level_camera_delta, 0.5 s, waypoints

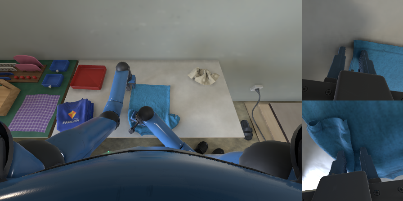R -95 759 250, -32 94 14, 87 35 -36, 28. L -144 769 523, 9 99 11, 100 -8 -2, 28. Base. Camera 785, 0 88 47, 100 0 0

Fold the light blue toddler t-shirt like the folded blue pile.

R499501500500500500494 L502500500500500500495 B500500500
